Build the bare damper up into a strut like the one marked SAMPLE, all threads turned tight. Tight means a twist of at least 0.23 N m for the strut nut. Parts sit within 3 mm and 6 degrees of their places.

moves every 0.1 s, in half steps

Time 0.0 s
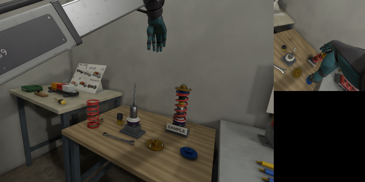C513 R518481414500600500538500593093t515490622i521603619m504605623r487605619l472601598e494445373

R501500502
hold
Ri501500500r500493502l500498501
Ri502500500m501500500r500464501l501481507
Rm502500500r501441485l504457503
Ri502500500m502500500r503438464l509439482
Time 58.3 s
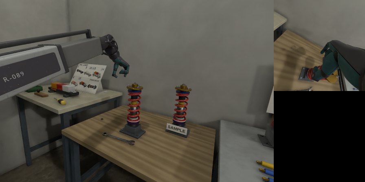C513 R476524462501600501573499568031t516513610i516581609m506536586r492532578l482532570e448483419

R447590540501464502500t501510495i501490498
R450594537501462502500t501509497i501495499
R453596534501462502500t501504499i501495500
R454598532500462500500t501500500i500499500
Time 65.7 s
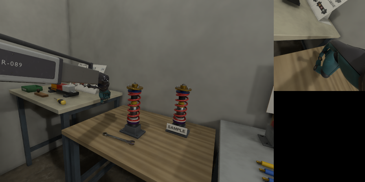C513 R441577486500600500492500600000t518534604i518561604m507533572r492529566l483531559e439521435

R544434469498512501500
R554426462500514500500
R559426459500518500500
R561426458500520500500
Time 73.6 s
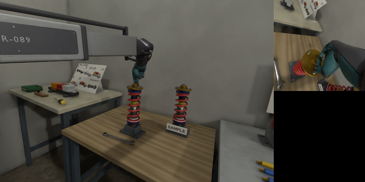C513 R500530445500600499491501600000t517534604i518561604m506533579r492529572l484531563e492482401

R501500497500604500500m501499496r500499496l500499496
R499502498499610498500t501505497m500499496r500499496
R499502498501614497500m500499496r500499496l500500498
R499500498501618497500m500499496r500499496l500501498
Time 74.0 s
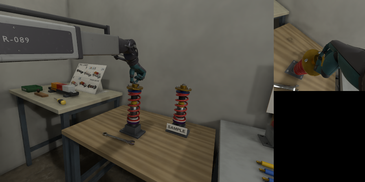C513 R499530445499600500566501575000t518534604i518561604m507532574r492528567l483530559e473482400

R497500499498618497500
R498500501498620497500m500500497r500500497
R498500501498620497500
R498500501498616497500
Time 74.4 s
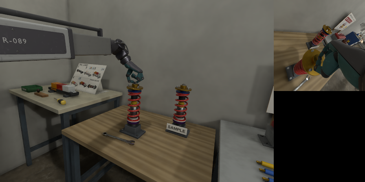C513 R499530444499600501600501498000t518534604i518561604m507532571r492528565l483531557e461482417

R498500501496612498500
R498500501497608499500
R499500503497602499500
R501500502497596499500
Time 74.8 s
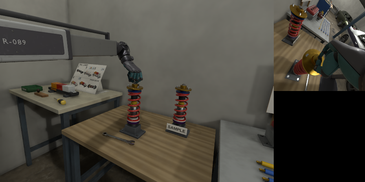C513 R498530445500600501576501435000t518534604i518561604m507532570r492528565l483531557e464482437

R501500502497572499500
R500500500497534502500
R502500499
R502500499498502501500
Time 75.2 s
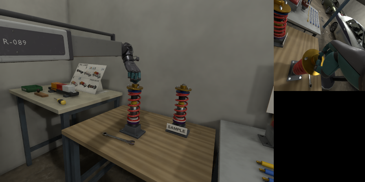C513 R498530445500600500551500414000t518534604i518561604m507532570r492528565l483531557e470482445

hold
hold
Rt500503498i501496498
R502500499500498500500t500500501i500499500r500501500
Rt500499500i500501500r500501500
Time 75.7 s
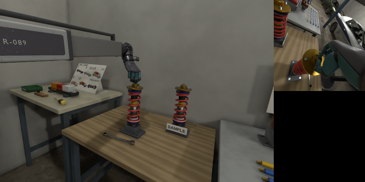C513 R498530445500600500551500414000t518534604i518562605m507532570r492528565l483531557e470482445

R502500499500494500500r500499500
R502498499500466500500t500499500i500501500r500499500
R502496499500432500500t500498500i500501500
R503496498501410502500t500494500i499505501m500500501
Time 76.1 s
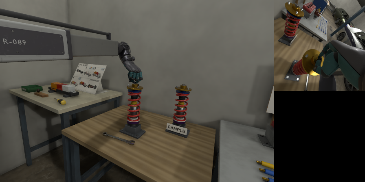C513 R498530445499600499577500436001t518531604i518564605m507532570r493528566l483531557e465482440

R503498498503400501500i499506500m500502508r500500503l500500502
R504498499502392499500m499503510r499502507l499500509
R504498499502386499500t499500500i500501500m499504510r499502507l499500506
R504498499503384501500t500501500i500499500m500501504r499501505l499501509
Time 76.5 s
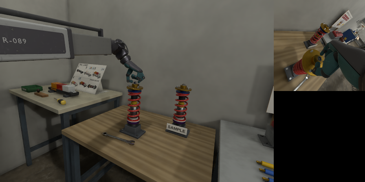C513 R499530445499600498599501512010t517527604i517569605m506535580r492529572l482531564e460482420

R503498501503382501500m500501503r500501503
R503498501503380501500m500501503r500501503l500501506
R504498502506380501500r500501503
R504498502506384501500m500501503
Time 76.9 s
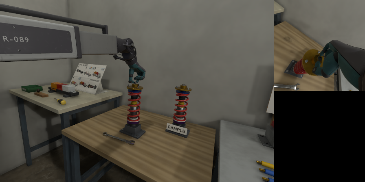C513 R499530445500600498555501584009t518528604i517568605m506536583r492530577l482532569e470482402

R504498502504386502500m500501503r500501502l500501502
R504500502504390502500
R503500505504394502500m500501502
R502500503502402503500
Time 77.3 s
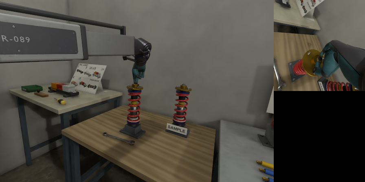C513 R499530445502600499488501599009t518528604i517568605m506536586r492531578l482532571e489482400

R502502503502414503500m500500501
R501500502502448503500
R501500502499480503500
hold
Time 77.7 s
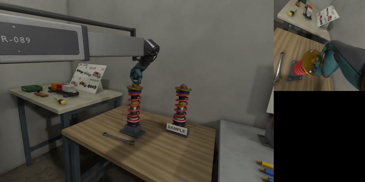C513 R500530445501600500449500586009t518528604i517568605m507536587r492531578l482532571e500482405

hold
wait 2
Rt500503500i501497500
Rt500505500i501495500
Ri501495499
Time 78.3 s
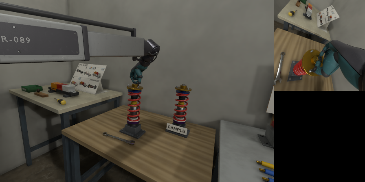C513 R500530445500600500449500586004t518531604i518564605m507536587r492531578l482532571e500482406

Ri501495499
Ri501495499
Rt500499500i500499500
Rt500499499i500498499m500500499r500500498l501500499
R500500500t500503498i500495497m500498496r500499496l501499496
Rt500505497i501493496l502499496
Rm500498496r500499496l502499496
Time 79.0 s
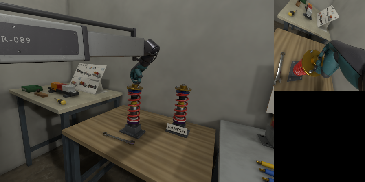C513 R499531446500600500449500586000t518533603i519561604m507535583r492531575l483531567e500482406

R502498499500520500500t501506497i502492496m500498496r500499496l502500496
R502500499500554500500m500498496r500499496l501499496
R501500497500582500500i501492496m500499496r500499496l501499496
R501500497500596500500m500499496r500499496l501499496
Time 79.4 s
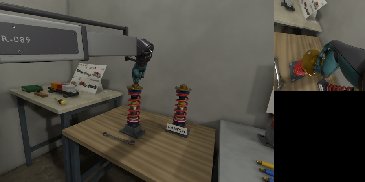C513 R500531445499600499490501600000t518534603i519561604m507533579r492529571l484530562e492482401

R499500498499604498500m500499496r500499496
R499500498499610498500m500499496r500499496l500500497
R499500498501614497500m500499496r500499496
R499500498501616497500
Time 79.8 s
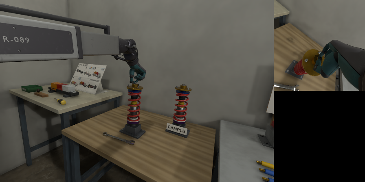C513 R499531445499600499557501582000t518534604i518561604m507532574r492528568l483530559e473482400

R499500498499620496500t500505497m500500497r500500496l500501499
R499500498498620497500
R498500501498618497500
R498500501498616497500t499505497m500501498r499501498
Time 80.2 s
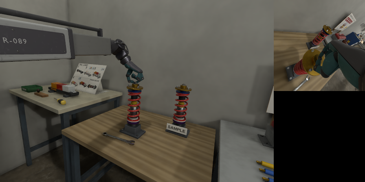C513 R499531445499600501600501498000t518534604i518561605m507532572r492528565l483531557e461482416

R498500501498614497500
R498500501497610499500
R500500500497602499500
R500500500497594499500
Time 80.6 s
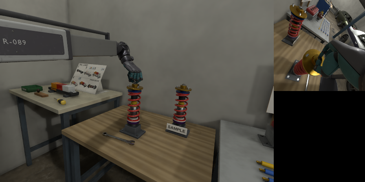C513 R498531445500600501576500435000t518534604i518561605m507533570r492529564l483531557e464482437

R500500500497570502500
R500500500497534502500
hold
hold
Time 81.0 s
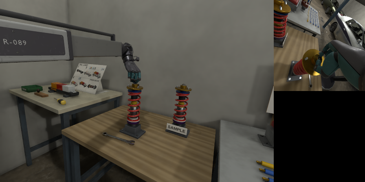C513 R498531445500600500551500414000t518534604i518561605m507533570r492529564l483531557e470482445

Rt499504498i501494497
Rt500501499i501498499r500500499
Rt500499500i500501500r500499500
R500500500500492500500r499500500
R502498499500464500500t500499500r500501500
R503496498500432500500t500498500i500501500r500501500
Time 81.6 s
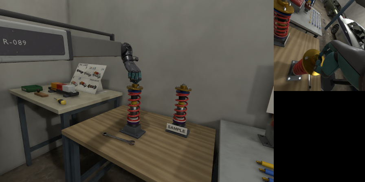C513 R498531445500600499560500420000t518533604i518563605m507533570r492529565l483531557e468482443

R503496498503410501500t500496500i499503500r500500499
R503496498503398501500t499494501i499505500m500500505r500500503l500500503
R503498498502392499500t499496500i499505500m500501510l500500504
R503498501502388499500t500499500i500502500m500502511r500499506l500500509
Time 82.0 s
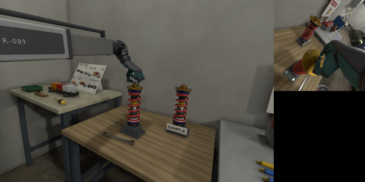C513 R499530445499600499598501480008t518527605i518567605m507533574r492529568l483531559e460482425

R503498501503384501500t500501499m500502509r499502508l500500505
R503498501503380501500m499502507l500501508
R504498499504380499500r499502505l500501506
R506498501504380499500r500501503l500501506
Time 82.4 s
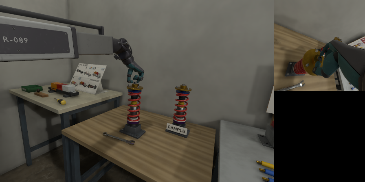C513 R499530445499600498585502553008t518528604i518568605m506535584r491531575l482531566e466482405

R504498502503382501500m500501502l500501502
R505498504504386502500l500501502
R505498504504390502500
R502500503504394502500m500501501
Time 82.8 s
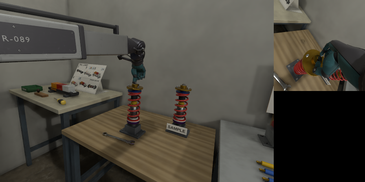C513 R499530445501600498507502600008t518528604i518568605m506536586r491531578l482532570e485482399

R502500503504402502500
R502502503502414503500
R502500503502446503500
hold
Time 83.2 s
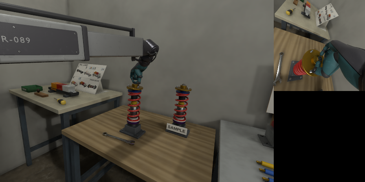C513 R499531446501600500450500587009t518528604i518568605m506536587r491531578l482532570e499482405

R500500500
hold
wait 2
Rt500503501i500497500
Rt500505500i500495499
